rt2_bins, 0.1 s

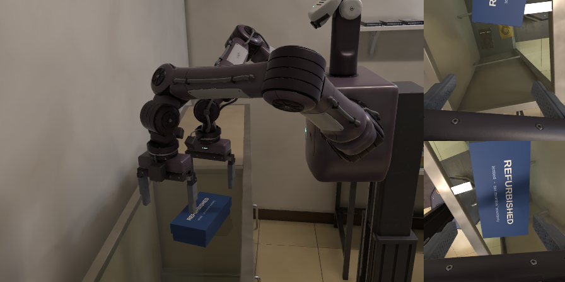R 417 102 136, 1 0 -100, 95 -31 0, 110. L 495 288 170, 0 0 -100, -95 30 0, 110. Base. Camera 304 1051 605, 10 -93 -35, -99 -9 -5

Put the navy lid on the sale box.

0 120 123 139 128 128 128 0 128 128 128 128 128 128 0 128 128 128
